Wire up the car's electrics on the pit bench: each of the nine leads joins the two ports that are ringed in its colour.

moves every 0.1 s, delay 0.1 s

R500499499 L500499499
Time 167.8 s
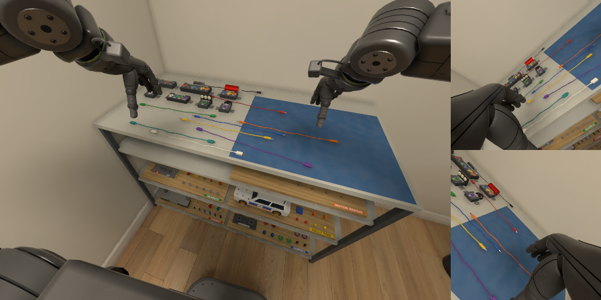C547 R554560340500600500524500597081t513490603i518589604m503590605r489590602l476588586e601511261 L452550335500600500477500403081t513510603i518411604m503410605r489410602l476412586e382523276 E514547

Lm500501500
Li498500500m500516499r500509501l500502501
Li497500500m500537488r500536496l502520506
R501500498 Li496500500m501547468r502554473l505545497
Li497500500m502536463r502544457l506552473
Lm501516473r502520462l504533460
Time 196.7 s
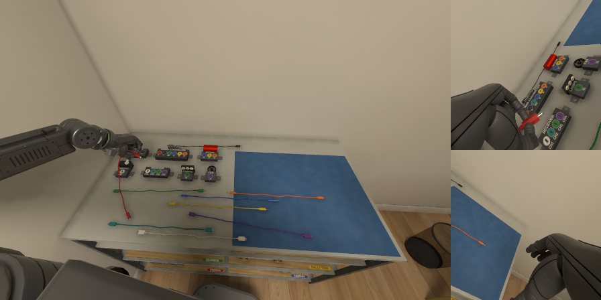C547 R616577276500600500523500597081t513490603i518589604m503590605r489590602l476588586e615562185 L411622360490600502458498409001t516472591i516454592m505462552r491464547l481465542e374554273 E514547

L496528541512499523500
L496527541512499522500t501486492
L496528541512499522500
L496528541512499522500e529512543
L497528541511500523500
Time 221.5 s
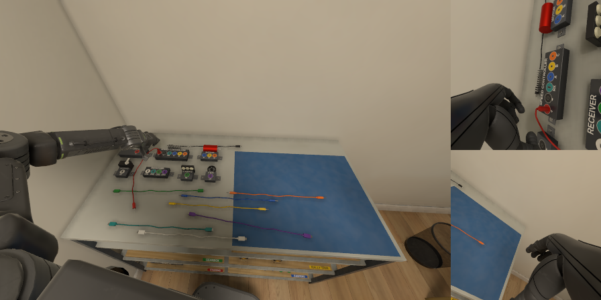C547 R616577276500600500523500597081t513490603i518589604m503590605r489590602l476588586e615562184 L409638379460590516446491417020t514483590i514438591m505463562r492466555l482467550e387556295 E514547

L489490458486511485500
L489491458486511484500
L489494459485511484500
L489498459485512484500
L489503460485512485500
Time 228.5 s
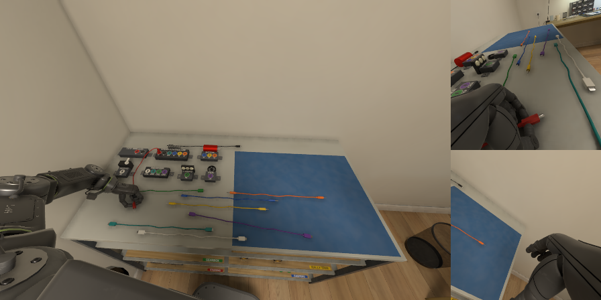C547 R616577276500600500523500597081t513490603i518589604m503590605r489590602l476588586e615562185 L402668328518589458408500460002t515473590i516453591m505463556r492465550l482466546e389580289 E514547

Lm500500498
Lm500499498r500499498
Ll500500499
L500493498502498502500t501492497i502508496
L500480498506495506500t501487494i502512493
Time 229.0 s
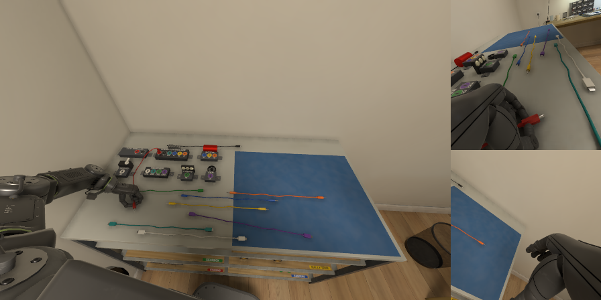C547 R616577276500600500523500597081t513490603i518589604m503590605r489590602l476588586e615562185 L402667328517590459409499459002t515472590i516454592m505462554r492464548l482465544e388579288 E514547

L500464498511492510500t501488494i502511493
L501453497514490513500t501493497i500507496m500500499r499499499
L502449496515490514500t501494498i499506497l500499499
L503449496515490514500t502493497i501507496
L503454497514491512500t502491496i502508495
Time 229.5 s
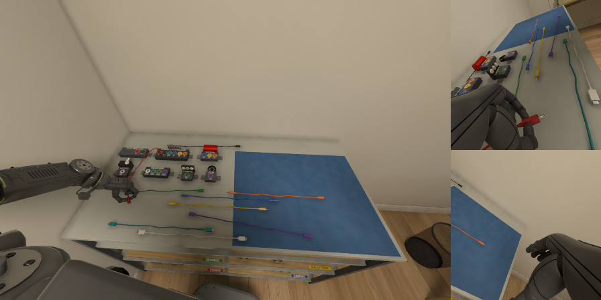C547 R616576276500600500523500597081t513490603i518589604m503590605r489590602l476588586e615562185 L402651328504597477415491447002t514472590i516454592m505462553r491464547l482465543e374558272 E514547

L503461498512492510500t502490495i502509494
L502472499508494507500t502488494i501511493
L501484499t502487493i500512492
Lt502487493i501512492
Lt502491496i501508495
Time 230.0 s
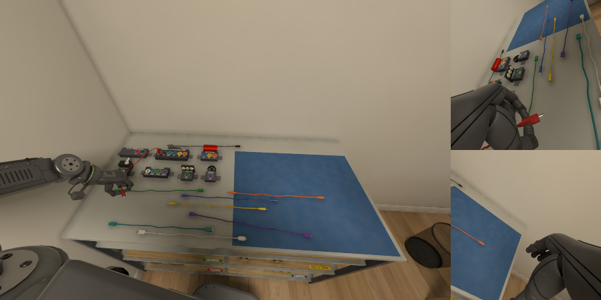C547 R616577276500600500523500597081t513490603i518589604m503590605r489590602l476588586e615562185 L402640328495599488421489440001t515472590i516454591m505462553r491463547l482465543e371550263 E514547

Lt501494498i500505498
hold
L501499499i501506497
R500502499
R500507499e500507500 Le499502497
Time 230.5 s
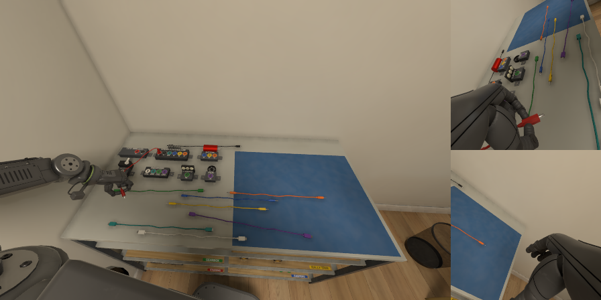C547 R616577276500600500523500597081t513490603i518589604m503590605r489590602l476588586e615562185 L403640328496599488421489440002t515472590i516453592m505462553r491463547l482465543e371550263 E514547

R500512499e500513500 L500499499e499506494
R500517499e500519500 Le499510492
R500519499e500521500 Le499512490
R500521499e500522500 Le499513490
R500521499e500522500 Le499514491
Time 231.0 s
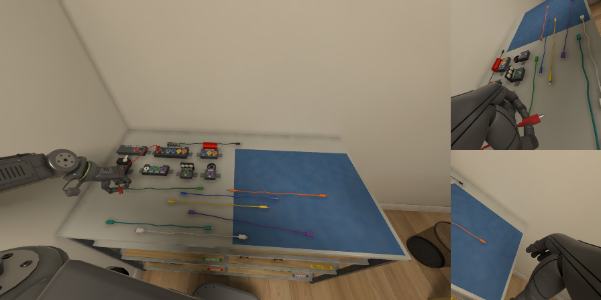C547 R616577276500600500523500597081t513490603i518589604m503590605r489590602l476588586e615563185 L403633328495599488421489440002t515472590i516453592m505462553r491463547l482465543e371548260 E514547

R500519499e500520500 Le499513492
R500515499e500516500 L500500500e500512493
R500510499e500509499
Re500504499
hold
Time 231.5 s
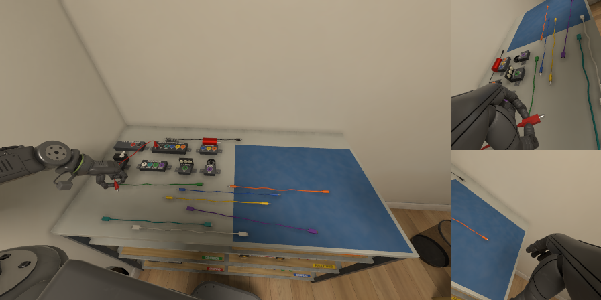C547 R616577276500600500523500597081t513490603i518589604m503590605r489590602l476588586e615562185 L402627328495599488421489440002t515472590i516453592m505462553r491463547l482465543e371545258 E514547

hold
L500487499
L499474502501499501500
L495472515505497504500
L491479530508494508500
L486491545512492511500
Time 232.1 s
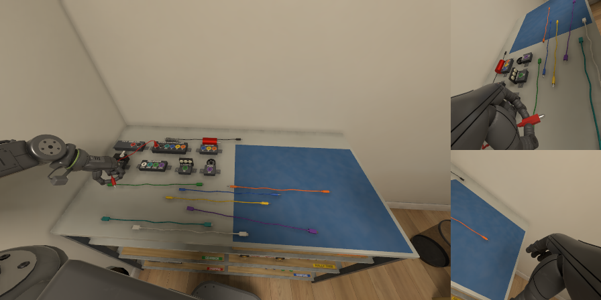C547 R616577276500600500523500597081t513490603i518589604m503590605r489590602l476588586e615562185 L401620331493599491422489438002t515472590i516453592m505462553r491463547l482465543e371544257 E514547

L483500553513491513500t502493497i500507496
L482506558515490514500t502492496i500508495
L482508559515490515500t502490495i501509494
L482509559516489515500t502489495i502510494
L482509559516489516500t502488494i503511493
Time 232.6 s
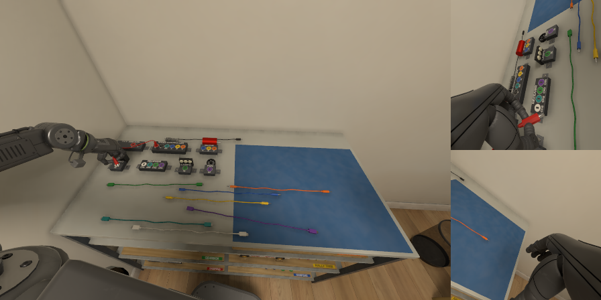C547 R616577276500600500523500597081t513490603i518589604m503590605r489590602l476588586e615562185 L394620354475596507434488426001t516472590i515454591m505462553r491463547l482465543e373552268 E514547

L482510559516489515500t502487494i503512492
L482511559516490516500
L482512559516490516500
L482513559516490516500
L482513558516490515500
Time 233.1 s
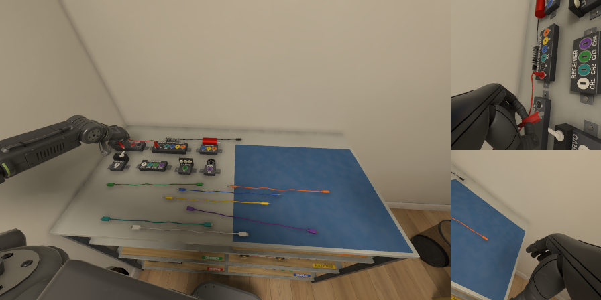C547 R616577276500600500523500597081t513490603i518589604m503590605r489590602l476588586e615562185 L385625380452585521449492415001t516471590i516454591m505462553r491463547l482465543e380564283 E514547

L483514555515490514500
L487520544512492512500
L491527531508494509500
L495530516505497506500
L498528506
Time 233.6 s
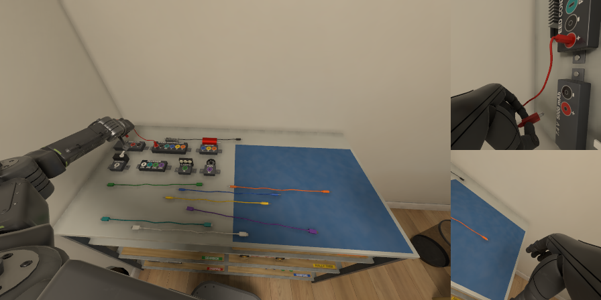C547 R616577276500600500523500597081t513490603i518589604m503590605r489590602l476588586e615562184 L378633399436572527460500408001t516471590i516454591m505462553r491463547l482465543e393576297 E514547

L500519501
Lt500490495i502511494
L500503499t500494497i502507496
Lt500495498i501506497
hold
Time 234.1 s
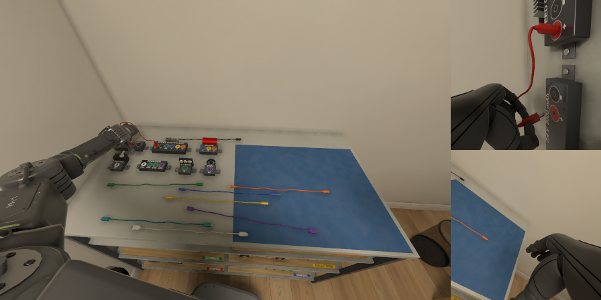C547 R615577276500600500523500597081t513490603i518589604m503590605r489590602l476588586e615562184 L378639400435570528461500408002t515472590i517453592m505462553r491463547l482465543e396579298 E514547

hold
hold
hold
hold
L502504496i501505497
L502509493t500495498
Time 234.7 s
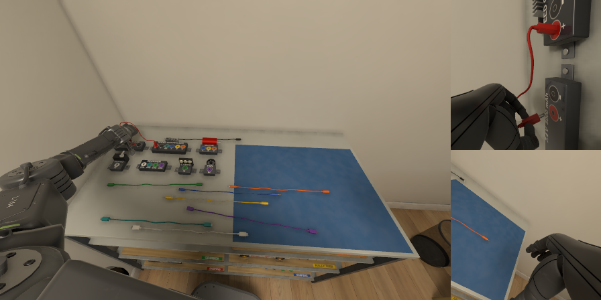C547 R616577276500600500523500597081t513490603i518589604m503590605r489590602l476588586e615562184 L378639400435570528461500408002t515472590i515453592m505462553r491463547l482465543e396579298 E514547

L501510495t500496498
L498507500
L497504503i501504498m500500501r500501500l500501501
L497502504
L499502502t501496499r500501501
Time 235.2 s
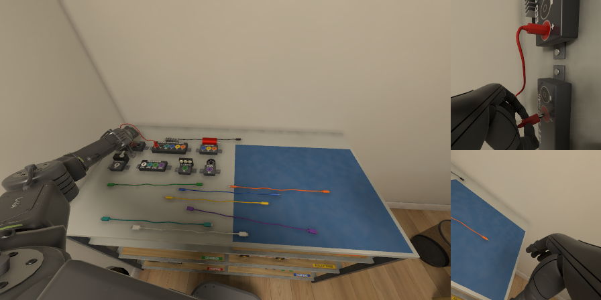C547 R616577276500600500523500597081t513490603i518589604m503590605r489590602l476588586e615562184 L378642400435570528461500408002t515473590i516453592m505462553r491464547l481465543e398581299 E514547

L501502499
hold
L502501497m500500501
L502501498t501495498i501505497l501500500
L504500498t501494498i501506497m501500500
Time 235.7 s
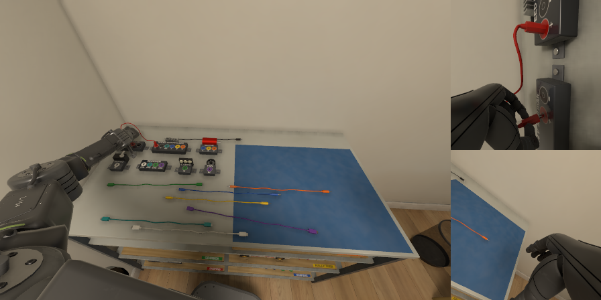C547 R615577276500600500523500597081t513490603i518589604m503590605r489590602l476588586e615562184 L378643400435570528460500408002t515473590i516453592m505462554r491465548l481466544e398582299 E514547

L504500497t501493497i501506496m500500499r500499499
L505501497t501492497i501507496
L503501497t500491496i501508496m500500499l500499499
hold
Li502509495
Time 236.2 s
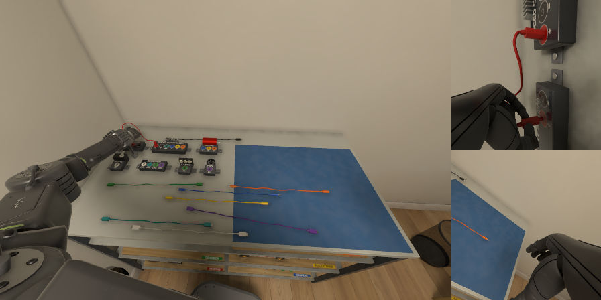C547 R615577276500600500523500597081t513490603i518589604m503590605r489590602l476588586e615562184 L380643400435570528460500408002t515472590i515453592m505462553r491464547l482465543e398582298 E514547

Lt501491496
hold
hold
hold
hold
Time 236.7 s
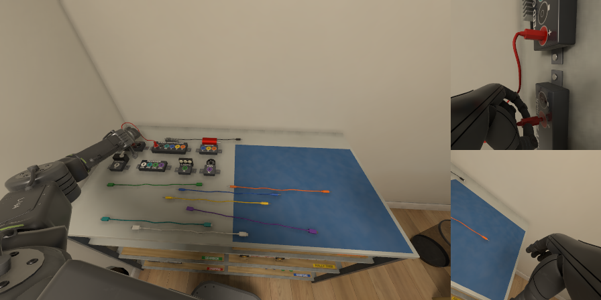C547 R615577276500600500523500597081t513490603i518589604m503590605r489590602l476588586e615562184 L380643400435570528461500408002t514472590i518453592m506462553r491464547l482465543e397582298 E514547

L499502497502500498500t501489495i500511493
L499504497504500497500
L499504497504500497500t502489495
Li501512493
hold
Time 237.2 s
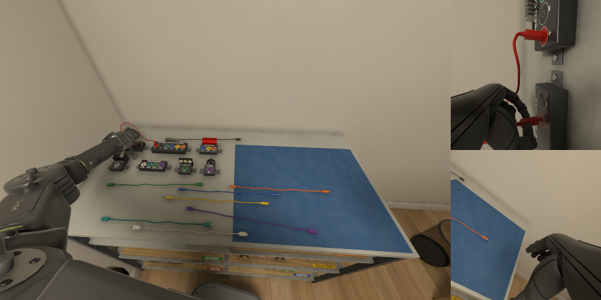C547 R615577276500600500523500597081t513490603i518589604m503590605r489590602l476588586e615562185 L379644400437571531461505408001t513471590i516453592m506462553r491464547l482465543e397583297 E514547

hold
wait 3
Lt503481489i504518487m500500501l500501501
Lt506473480i507525477
L499503499501500501500t506471477i507527474
L500505498502500503500m500500499l501500500
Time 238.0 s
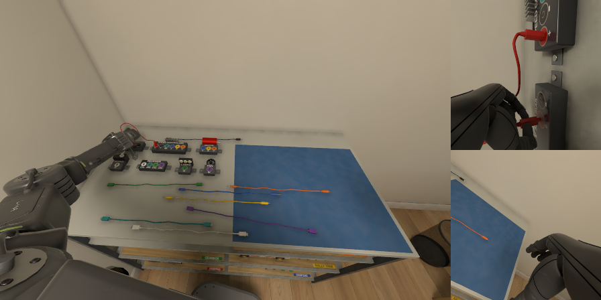C547 R615577276500600500523500597081t513490603i518589604m503590605r489590602l476588586e615562185 L379644399437571531461506408001t513471590i515452592m506462554r491464547l481465543e397583297 E514547

L499507498503500502500i508527473
L499508498503500501500i508529472
hold
L498506498501500500500
hold
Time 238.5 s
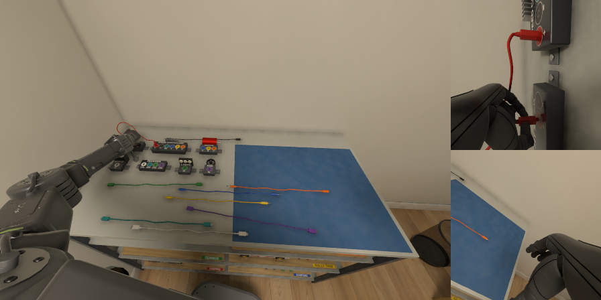C547 R615577276500600500523500597081t513490603i518589604m503590605r489590602l476588586e615562185 L379645400436569534461508408000t511468589i515450592m506462553r491464547l482465543e397585296 E514547

hold
hold
L498507499501500500500
L497509498501500499500
L497510498
hold
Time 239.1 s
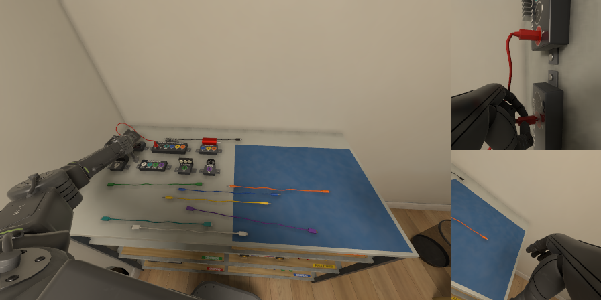C547 R615577276500600500523500597081t513490603i518589604m503590605r489590602l476588586e615562185 L379645400436568535461510409000t511467588i515449592m506462553r491464547l482465543e397586296 E514547

hold
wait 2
L497508498
L496509498
L496511497500500500500
L496512497501500500500
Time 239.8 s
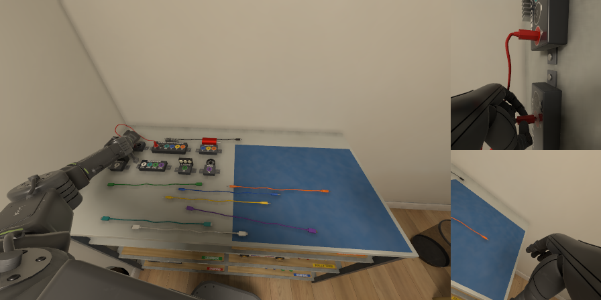C547 R615577276500600500523500597081t513490603i518589604m503590605r489590602l476588586e615562185 L379645399437569535461511409000t510466588i515448592m506462553r491464547l482465543e397586296 E514547

Lt509477481
hold
hold
hold
hold
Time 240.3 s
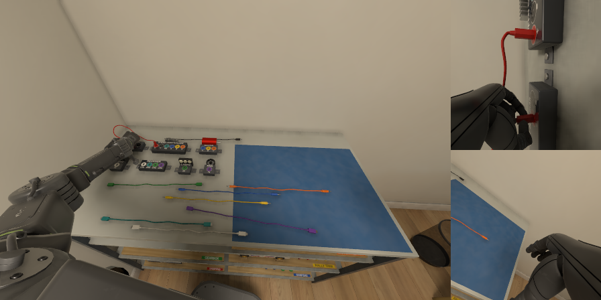C547 R615577276500600500523500597081t513490603i518589604m503590605r489590602l476588586e615562185 L378647399437568536461512409000t511465588i515448592m506462553r491464547l482465543e397587295 E514547

L499503499t508479484i508530476m500500501
L500499499500500500500t506491495i504519488m500500502r500502502l501501502e496496500
L500498499t504506502i501503498m500501505r500503504l500501503
Lt504512503i500495499m500502507r500501504l500501506
L500498497t503513503i499494499m500501507r500501504
L501496496t501509501i499494500m500501505r500500503l500501503
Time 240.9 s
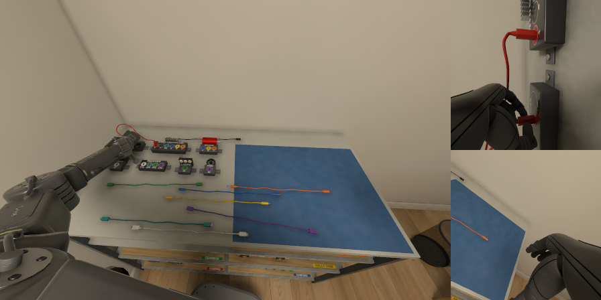C547 R615577276500600500523500597081t513490603i518589604m503590605r489590602l476588586e615562184 L379646398437568536461512409009t514476591i515445591m506464559r491466552l482467548e396586294 E514547

L502493497t500503500i499498500m499500504r500500504l500500501
L503489497t500499499m499499504r500500504
L504486497i500501500m500499502r500500502l501500501
L503485497m500499500
L502489497
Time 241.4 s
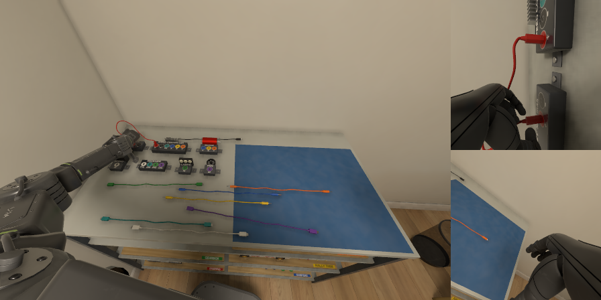C547 R616577276500600500523500597081t513490603i518589604m503590605r489590602l476588586e615562184 L381641397437568536461512409012t514478590i514443591m505464563r492466556l482467550e393583292 E514547

Lm500500499
L501498499
hold
hold
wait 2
L504489496
